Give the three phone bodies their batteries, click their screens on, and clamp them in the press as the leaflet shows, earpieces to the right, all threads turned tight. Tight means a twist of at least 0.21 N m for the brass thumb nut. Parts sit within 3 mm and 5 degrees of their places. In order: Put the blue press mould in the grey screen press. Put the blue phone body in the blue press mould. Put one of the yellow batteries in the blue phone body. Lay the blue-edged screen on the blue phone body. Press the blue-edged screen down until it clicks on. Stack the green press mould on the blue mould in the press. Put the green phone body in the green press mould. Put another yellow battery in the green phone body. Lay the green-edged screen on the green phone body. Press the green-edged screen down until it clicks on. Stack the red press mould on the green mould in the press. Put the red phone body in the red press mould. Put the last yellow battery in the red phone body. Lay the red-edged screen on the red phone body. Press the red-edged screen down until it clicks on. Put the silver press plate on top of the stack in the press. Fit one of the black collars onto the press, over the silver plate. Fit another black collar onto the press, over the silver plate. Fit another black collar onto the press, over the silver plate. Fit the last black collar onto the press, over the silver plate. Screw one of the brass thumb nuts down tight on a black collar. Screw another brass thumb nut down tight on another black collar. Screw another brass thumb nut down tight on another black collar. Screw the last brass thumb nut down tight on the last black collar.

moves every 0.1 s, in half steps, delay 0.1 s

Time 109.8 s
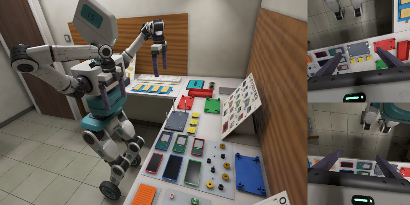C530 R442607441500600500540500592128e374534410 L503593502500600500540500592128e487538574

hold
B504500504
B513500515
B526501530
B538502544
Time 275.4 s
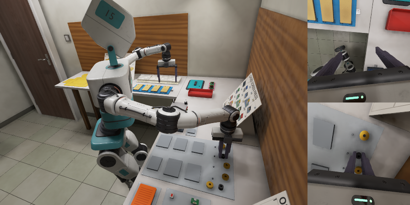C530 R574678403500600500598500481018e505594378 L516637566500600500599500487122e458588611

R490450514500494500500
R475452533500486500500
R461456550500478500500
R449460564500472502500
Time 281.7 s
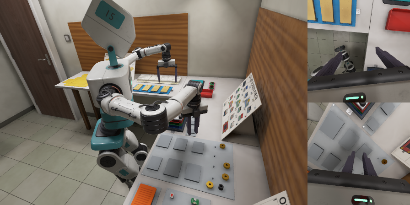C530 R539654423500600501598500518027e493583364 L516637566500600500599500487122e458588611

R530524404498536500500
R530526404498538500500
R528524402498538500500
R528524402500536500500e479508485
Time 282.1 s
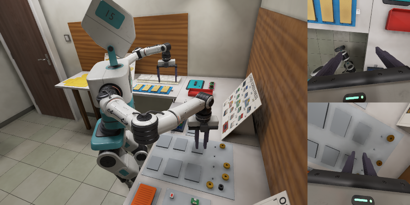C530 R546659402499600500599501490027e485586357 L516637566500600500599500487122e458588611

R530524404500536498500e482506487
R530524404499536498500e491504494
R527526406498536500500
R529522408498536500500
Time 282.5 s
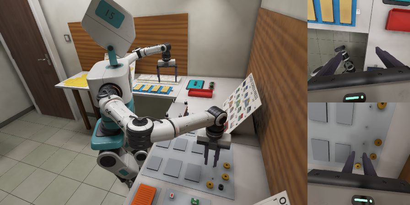C530 R551664383500600501594501466027e482588355 L516637566500600500599500487122e458588611

R523520423498530500500
R518514443499522498500
R510508467499512498500
R505502489
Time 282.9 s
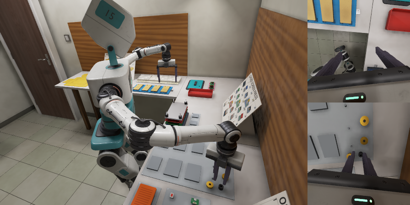C530 R557669363500600500582501442027e483590355 L516637566500600500599500487122e458588611

hold
R500500500
hold
R500502500500506500500
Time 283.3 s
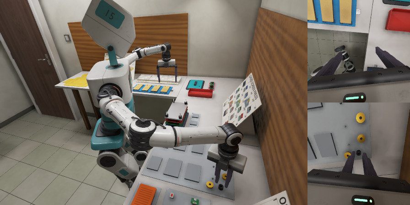C530 R557669362500600500581500441027e483590355 L516637566500600500599500487122e458588611

R500504500500512500500
R500514500500512500500
R500526500500510500500
R500532500
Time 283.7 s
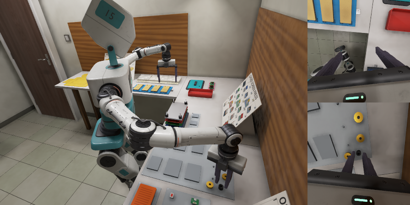C530 R557671362500600500577500436027e483590355 L516637566500600500599500487122e458588611

R500534500
R500524500
hold
hold
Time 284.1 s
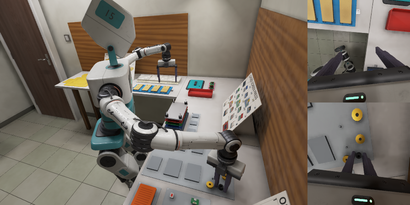C530 R557677362500600500575500434027e484593356 L516637566500600500599500487122e458588611

R500500500500500500480
hold
hold
hold
hold
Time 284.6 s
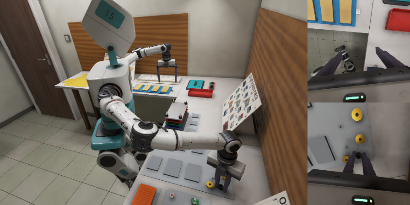C530 R557677362500600500575500434018e484593356 L516637566500600500599500487122e458588611

hold
hold
R500480500
R500452500
R498426510500498500500
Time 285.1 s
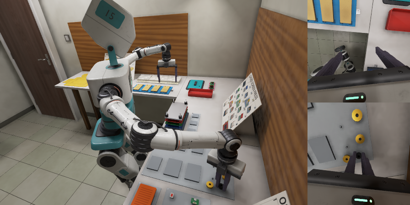C530 R557674362500600500575500434018e484592356 L516637566500600500599500487122e458588611

R494410523500494500500
R489414547500488502500
R482432574500482502500e500470502
R479456594500476502500e505476505
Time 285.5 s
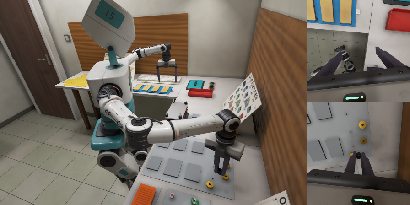C530 R555657369500600500579499439018e482587354 L516637566500600500599500487122e458588611

R475476601501474502500
R474488605501474502500
R476490607502474500500
R475488609502472500500
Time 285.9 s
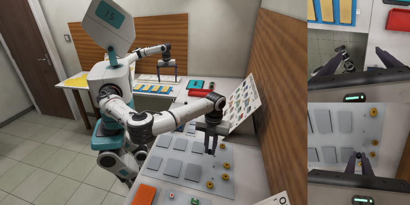C530 R551652388500600499589500454018e483584356 L516637566500600500599500487122e458588611

R474488607502472500500
R476490605502474500500
R476490605502474500500e538482536
R476490607500474500500
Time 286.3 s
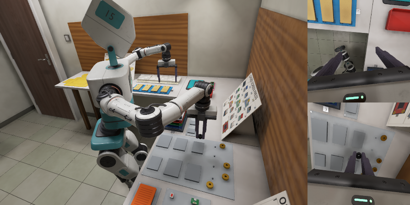C530 R545649415500600500597500475018e490582361 L516637566500600500599500487122e459588611

R476488607500474500500
R474490607501474502500
R474488605502472500500
R476488605502472500500
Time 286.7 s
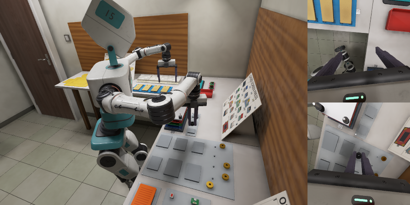C530 R539646438500600499600500495018e500579372 L516637566500600500599500487122e458588611

R476488607502474500500e540484572
R476490607500474500500e537482577
R476490605500474500500e533486582
R476488605502472500500
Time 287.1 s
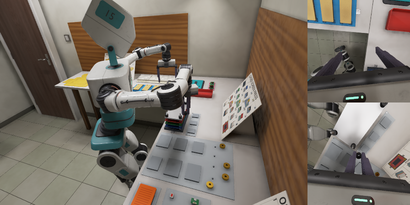C530 R534644461500600499599500516018e509575388 L516637566500600500599500487122e458588611

R476488607502472500500
R474490607502474499500
R476490605502474499500
R476488605502474499500
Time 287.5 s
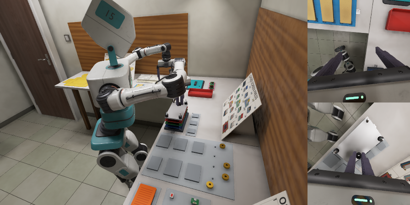C530 R529642482500600499594501533018e514574409 L516637566500600500599500487122e458588611

R476488605500474500500
R478492596500476500500
R481498578502480499500
R488512550502486499500
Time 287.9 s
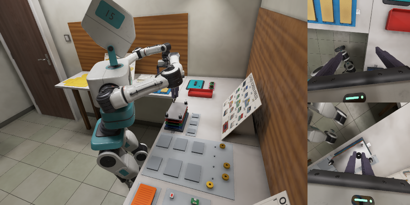C530 R523640506499600499585501552018e514573430 L516637566500600500599500487122e459588611

R496528526
R500526508502498500500
R500512502
hold
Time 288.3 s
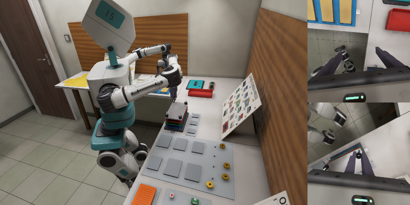C530 R522644511500600500583500556018e514576437 L516637566500600500599500487122e458588611

hold
hold
R500504498
R500508498
R500512498
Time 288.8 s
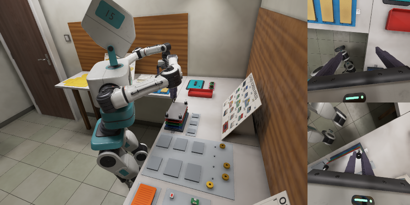C530 R522645511500600500583500556018e514576437 L516637566500600500599500487122e458588611

R500512498
R500512500
R500512500
R500512500
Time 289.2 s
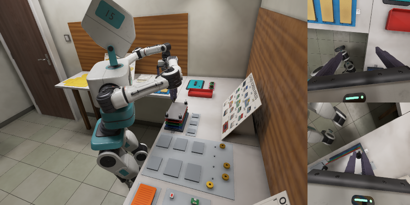C530 R522647511500600500583500556018e514577436 L516637566500600500599500487122e458588611

R500510500
R500510500
R500512500
R500512500
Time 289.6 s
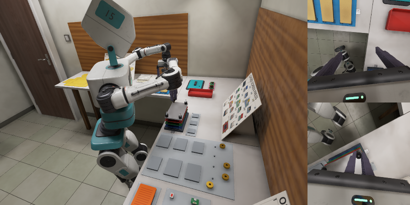C530 R522649511500600500583500556018e514579437 L516637566500600500599500487122e458588611

R500512500
R500512500
R500510500
R500510500
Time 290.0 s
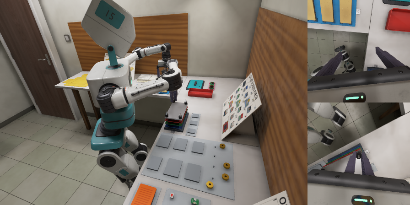C530 R522652511500600500583500556018e515580437 L516637566500600500599500487122e458588611

R500512500
R500512500
hold
hold
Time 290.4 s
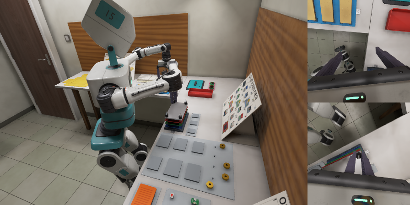C530 R522654511500600500583500556018e515581437 L516637566500600500599500487122e458588611

R500502500500500500514
hold
hold
hold
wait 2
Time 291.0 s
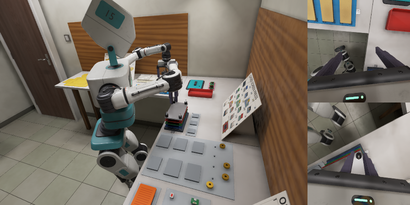C530 R522654511500600500583500556032e515581437 L516637566500600500599500487122e458588611

R500496500
R500474500
R503452497
R510450486
R517466471500498500500
